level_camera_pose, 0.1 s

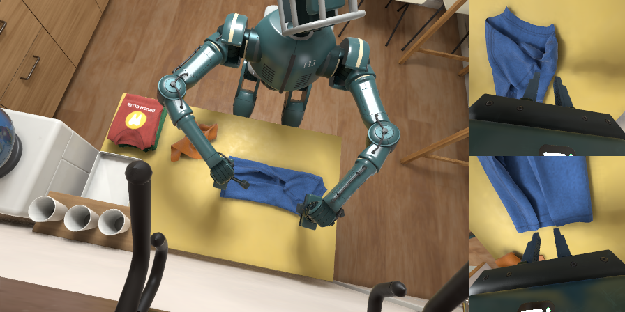R 21 983 265, 5 97 24, -25 24 -94, 28. L 314 967 126, 5 98 18, -25 19 -95, 28. Base. Camera 1796, 6 94 33, 100 -6 0
R505746316505597524475524406028 L578742281505598518475519405028 B500500500

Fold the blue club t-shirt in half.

R505741317503599512466512407028 L575736282503600509466509406028
